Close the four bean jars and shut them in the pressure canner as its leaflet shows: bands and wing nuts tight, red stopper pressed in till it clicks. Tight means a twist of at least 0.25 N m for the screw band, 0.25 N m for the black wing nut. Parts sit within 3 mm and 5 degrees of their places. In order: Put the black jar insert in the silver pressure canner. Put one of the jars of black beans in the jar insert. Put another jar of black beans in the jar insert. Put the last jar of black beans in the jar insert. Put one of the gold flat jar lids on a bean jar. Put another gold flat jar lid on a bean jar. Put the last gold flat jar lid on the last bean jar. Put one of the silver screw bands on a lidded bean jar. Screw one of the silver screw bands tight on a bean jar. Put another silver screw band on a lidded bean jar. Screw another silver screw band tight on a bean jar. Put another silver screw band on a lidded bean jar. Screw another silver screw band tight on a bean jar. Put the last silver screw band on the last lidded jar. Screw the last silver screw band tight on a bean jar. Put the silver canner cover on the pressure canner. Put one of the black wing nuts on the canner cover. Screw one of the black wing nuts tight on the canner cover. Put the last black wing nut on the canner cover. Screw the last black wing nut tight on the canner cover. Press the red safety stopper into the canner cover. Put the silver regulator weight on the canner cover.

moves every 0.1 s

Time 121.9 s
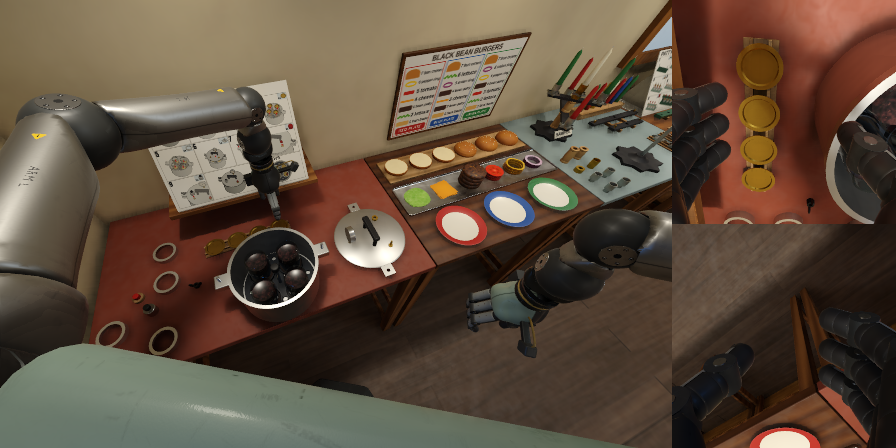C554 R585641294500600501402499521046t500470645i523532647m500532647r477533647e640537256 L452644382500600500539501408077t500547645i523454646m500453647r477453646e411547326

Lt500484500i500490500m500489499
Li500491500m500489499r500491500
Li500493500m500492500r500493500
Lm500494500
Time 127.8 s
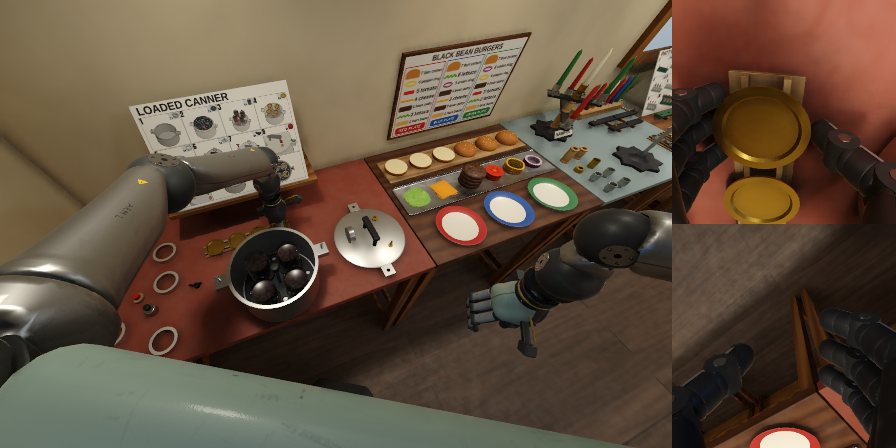C554 R585641294500600501402499521046t500470645i523532647m500532647r477533647e640537256 L450683387499600501539501408064t500527645i523454647m500445646r477454647e427571327

hold
L500496499
L500492499
L500487499
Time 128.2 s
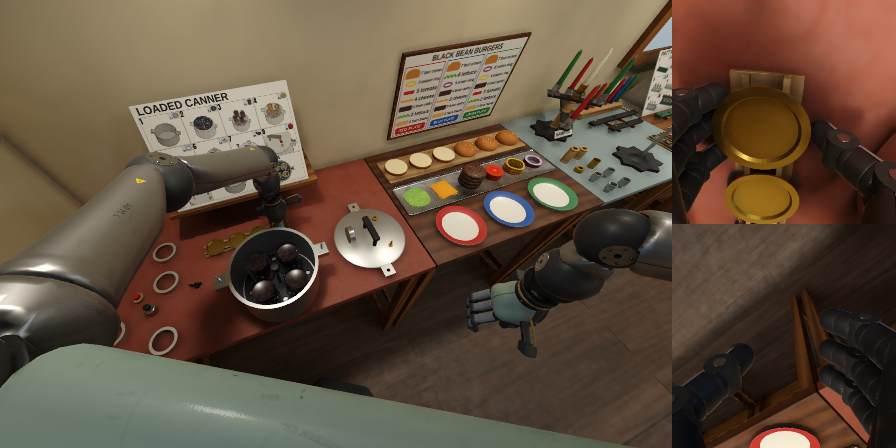C554 R585641294500600501402499521046t500470645i523532647m500532647r477533647e640537256 L450682387499600501539501408064t500526645i523454647m500445646r477454647e426570327

L500484498e495488501
L502481497e495486502
L504479496e495487501
L505479496e496488501
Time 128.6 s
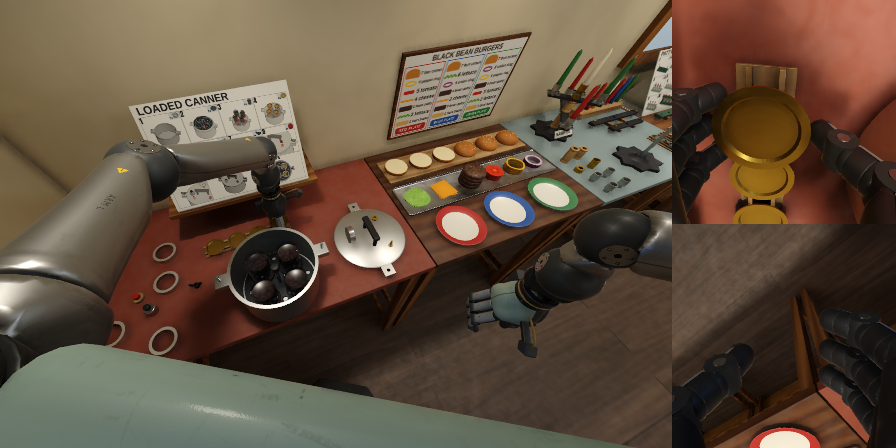C554 R585641294500600501402499521046t500470645i523532647m500532647r477533647e640537256 L451674386499600501539501408064t500526645i523454647m500445646r477454647e422564328

L505480497
L504480496500501500500
L504479496
L503479494500501500500
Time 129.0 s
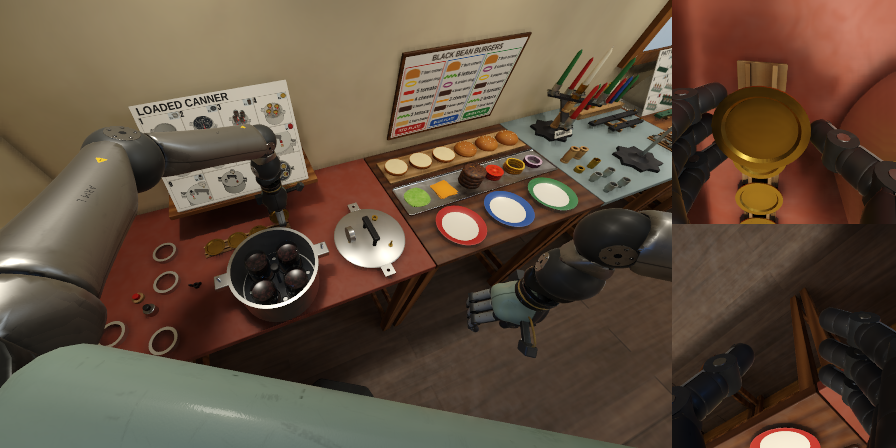C554 R585641294500600501402499521046t500470645i523532647m500532647r477533647e640537256 L453665385499600502538502408064t500526645i523454647m500445646r477454647e419559328

L504477494500503500500
L503476491500504500500
L502475489500505500500
L499476486499508500500
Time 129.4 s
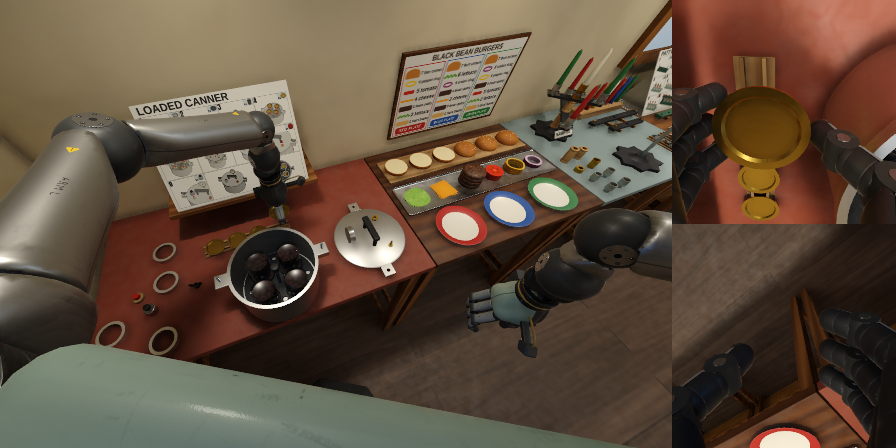C554 R585641294500600501402499521046t500470645i523532647m500532647r477533647e640537256 L455655382499600502533502406064t500526645i523454647m500445646r477454647e414553327

L497478483499510500500e488484497
L493482479500513500500
L490485475500517500500
L486488468499522500500
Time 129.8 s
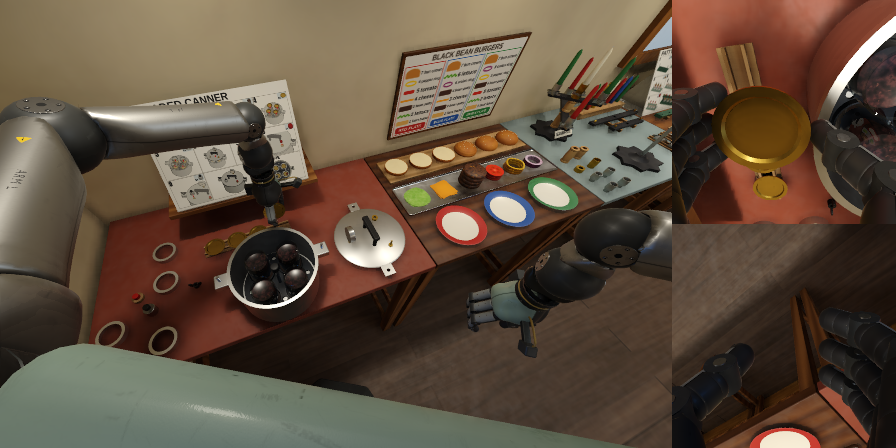C554 R585641294499600501402499521046t500470645i523532647m500532647r477533647e640537256 L453648375500600502517502401063t500526645i523454647m500445646r477454647e405546323

L483489462499526500500
L481494458499527499500
L480498456499526499500e470493479
L480503458499520500500
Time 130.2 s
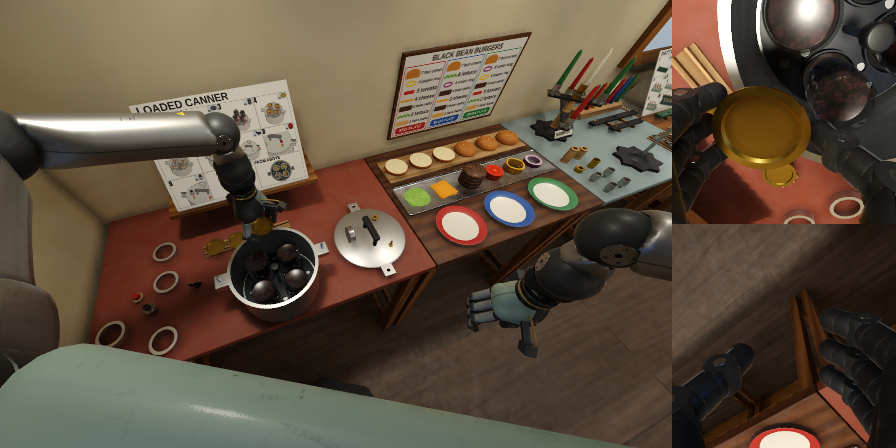C554 R585641294500600501402499521046t500470645i523532647m500532647r477533647e640537256 L445644356501600502473502404063t500526645i523454647m500445646r477454647e390543315

L481505464500512500500
L483507470500506500500
L486507475499503500500
L492504485
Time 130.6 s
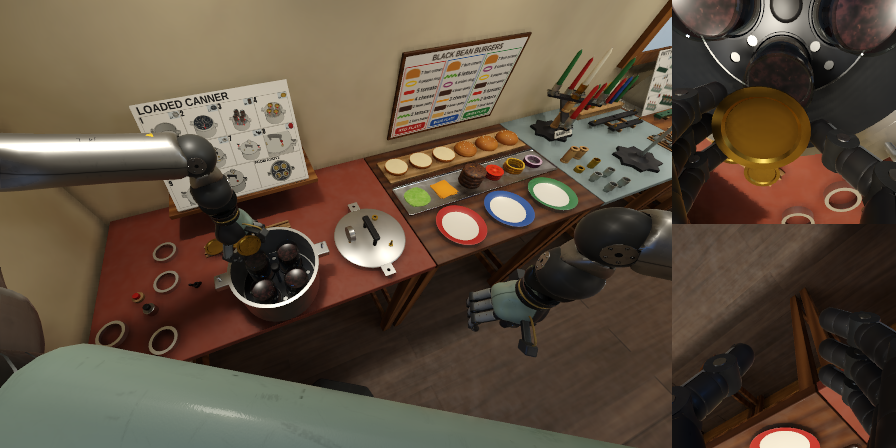C554 R585641294500600501402499521046t500470645i523532647m500532647r477533647e640537257 L438647342501600502461502408063t500526645i523454647m500445646r477454647e380544306

L497501495
hold
hold
hold
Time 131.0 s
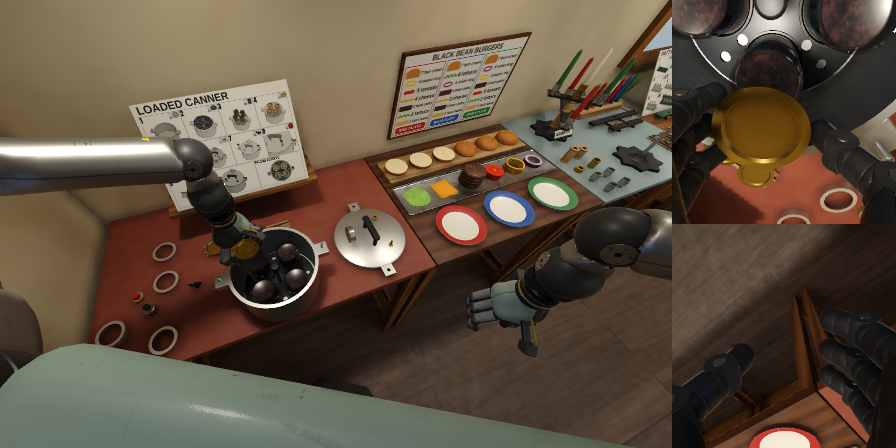C554 R585641294500600501402499521046t500470645i523532647m500532647r477533647e640537256 L437647341501600501461501408063t500526645i523454647m500445646r477454647e380544306

hold
L504509497
L509520496
L508524497
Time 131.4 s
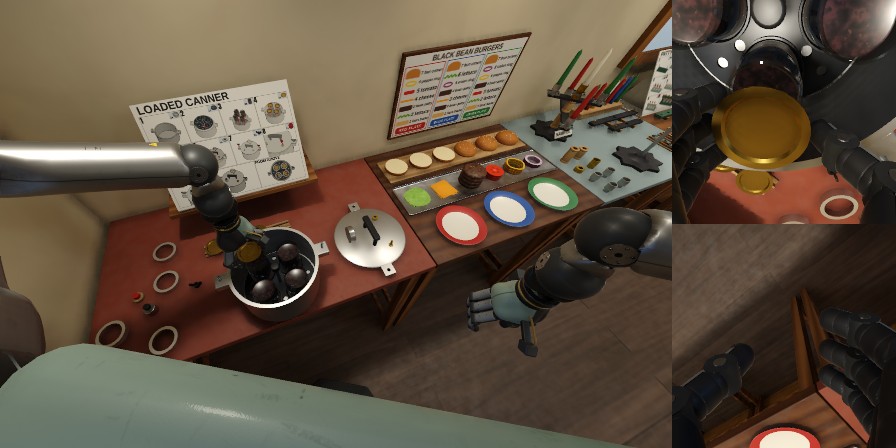C554 R585641294500600501402500521046t500470645i523532647m500532647r477533647e640537257 L439652341501600501461501408063t500526645i523454647m500445646r477454647e382547308

L504522499
L501514499
hold
Lt500499500i500501500
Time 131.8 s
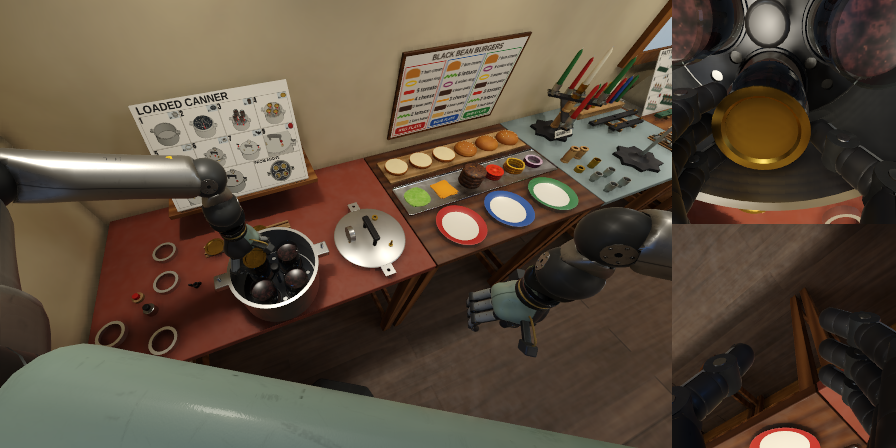C554 R585641294500600501402499521046t500470645i523532647m500532647r477533647e640537256 L440658340501600501461501408063t500526645i523453647m500445646r477454647e383550309

Li500502500
Li500503500
Lt500506500i500496500m500496500r500494500
Lt500511500i500491500
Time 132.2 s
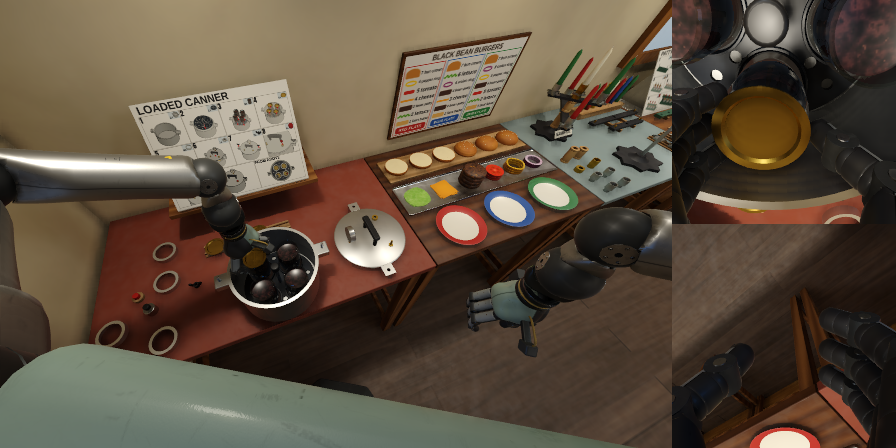C554 R585641294500600501402499521046t500470645i523532647m500532647r477533647e640537256 L440658340501600501461501408064t500527645i523453647m500445646r477453647e383550309

Lt500512499i500489499
Lt500504500i500494500
Lt500498500i500499500
Li500503500
Li500503500
hold
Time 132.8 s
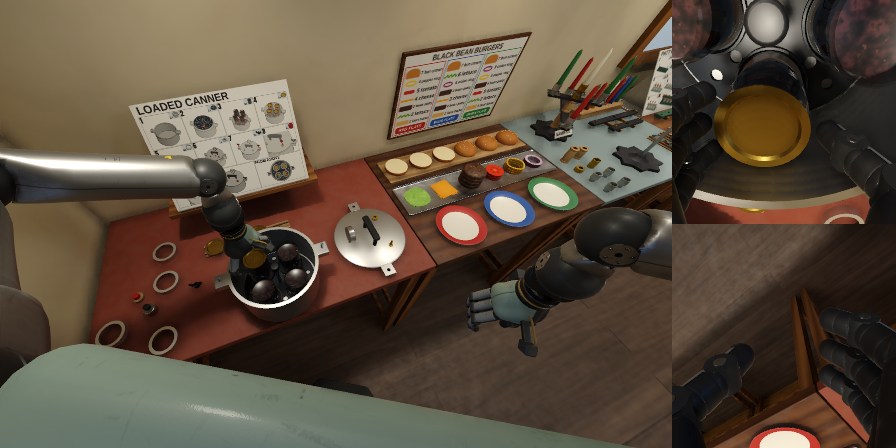C554 R585641294500600501402499521046t500470645i523532647m500532647r477533647e640537256 L440658341501600501461501408073t500532645i523447646m500442646r477448647e383550309

hold
hold
L500490499e501494501
L500482499e498489499
L497480500500499500500
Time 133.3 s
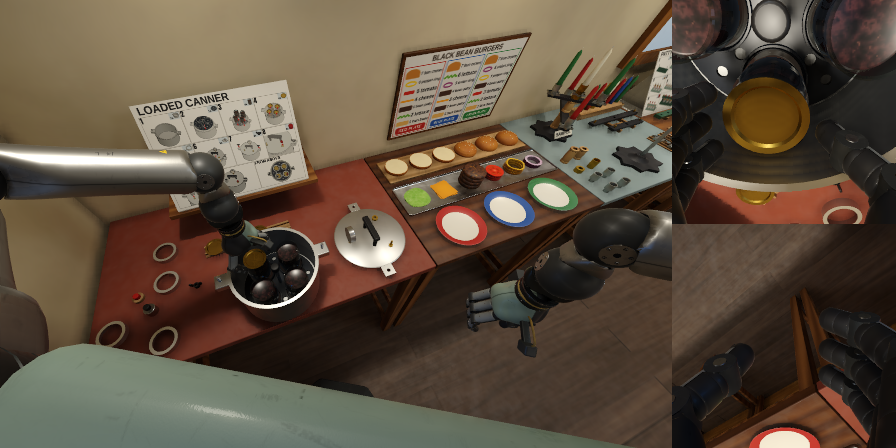C554 R585641294500600500402500521046t500470645i523532647m500532647r477533647e640537257 L440654341501600501461501408073t500532645i523447646m500442646r477448647e383547308

L493481501500497500500
L487484505500494500500
L480488508500492500500
L474490511500490500500
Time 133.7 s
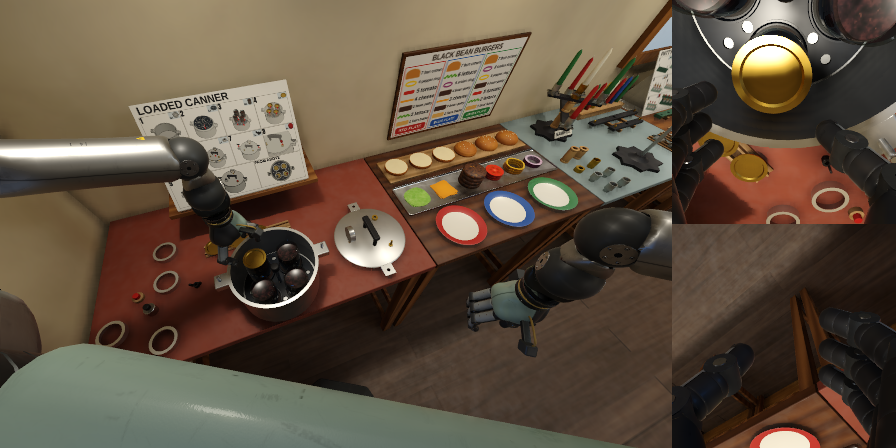C554 R585641294500600501402499521046t500470645i523532647m500532647r477533647e640537257 L434648343501600501468501405073t500532645i523447646m500442646r477448647e379545305

L470491514500488500500
L473501515500491500500
L478513516500496501500
L484522515500500501500e507505508
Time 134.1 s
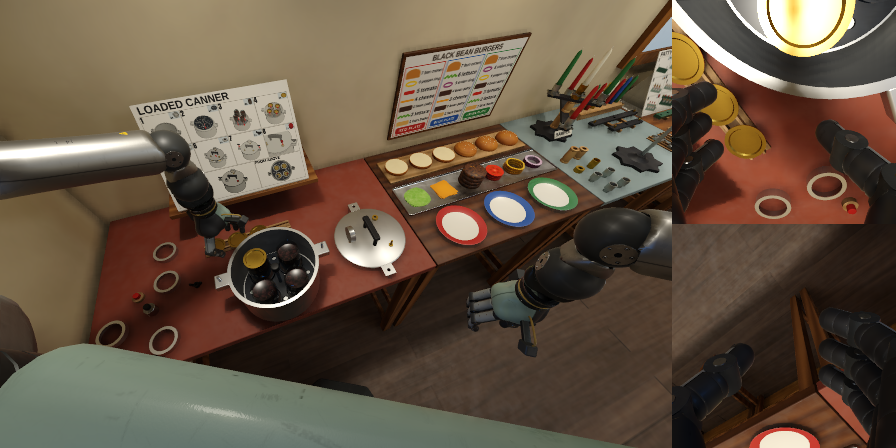C554 R585641294500600501402500521046t500470645i523532647m500532647r477533647e641537257 L422650351500600501481501402073t500532645i523447646m500442646r477448647e376546302

L489526515500502500500e510506511
L489531516501503500500
L488535518501504500500
L491536521501501500500
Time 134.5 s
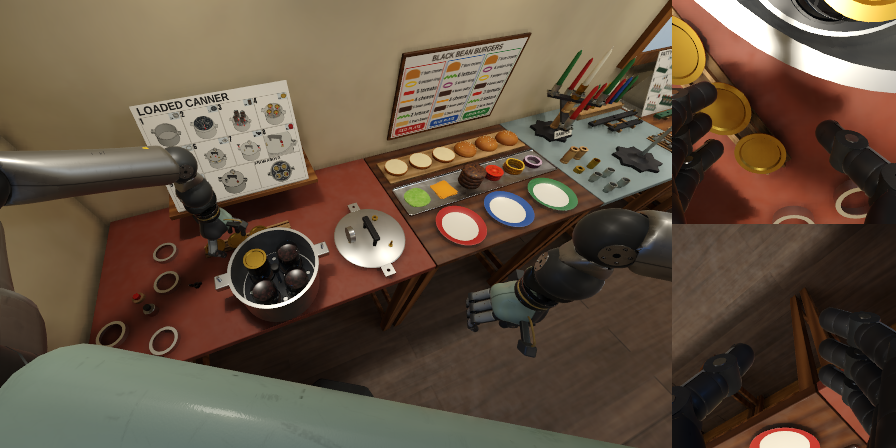C554 R585642294500600501402499521046t500470645i523532647m500532647r477533647e640537257 L417663358500600501477501403073t500532645i523447646m500442646r477448647e381551306

L497534524501497500500
L506525525501491500500
L514515524501486500500
L519506521501484501500
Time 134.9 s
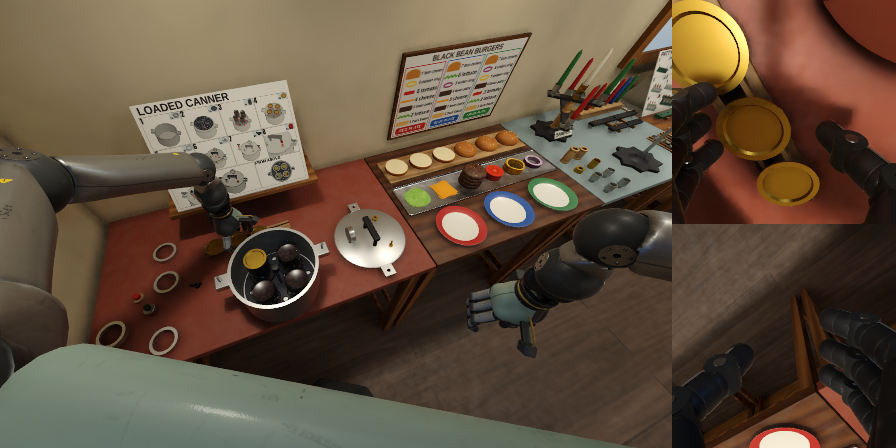C554 R585641294500600501402500521046t500470645i523532647m500532647r477533647e640537256 L420675370500600501492501400073t500532645i523447646m500442646r477448647e391558314

L522502518501483500500e526507517
L520500515501484500500
L517499513500486500500
L516499512500487500500
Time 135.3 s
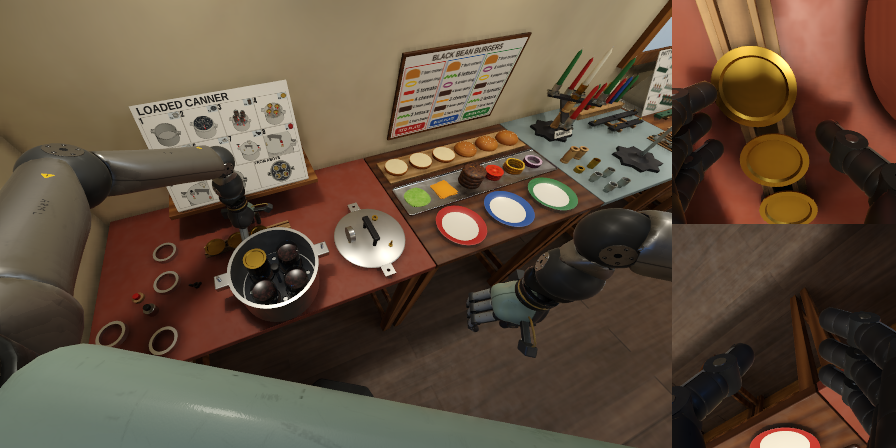C554 R585641294500600501402499521046t500470645i523532647m500532647r477533647e640537256 L429675377500600501515501401073t500532645i523447646m500442646r477448647e401561320

L515499511501489500500
L509499506500493500500
L502499501500498500500
hold
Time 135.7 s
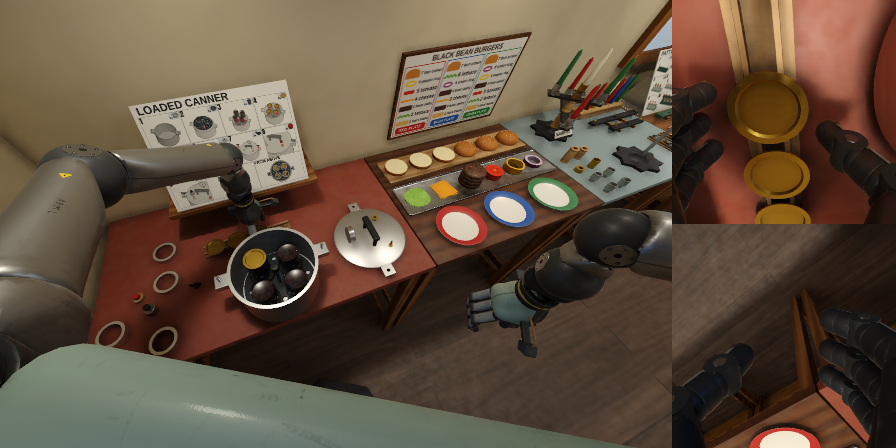C554 R585641294500600501402499521046t500470645i523532647m500532647r477533647e640537256 L432675379500600501524501403073t500532645i523447646m500442646r477448647e405563322

hold
hold
L500499499
hold
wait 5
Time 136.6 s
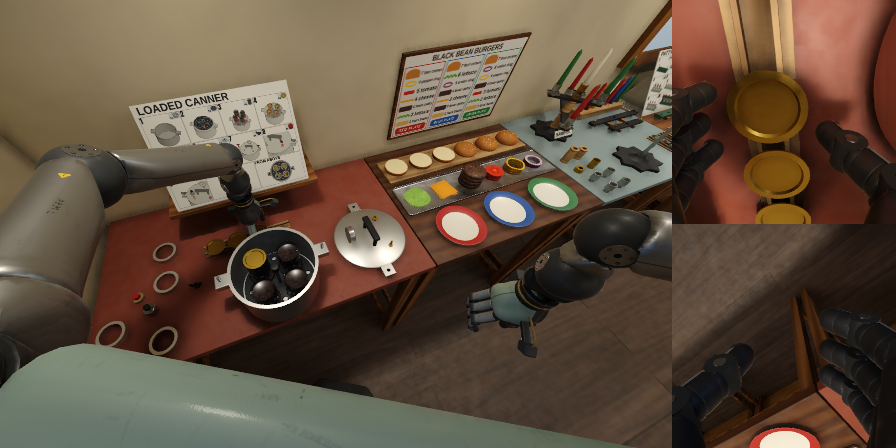C554 R585641294500600501402499521046t500470645i523532647m500532647r477533647e640537256 L432675379500600501524501403073t500532645i523447646m500442646r477448647e405563322

hold
L500507499t500498500
L500514499
L500516498
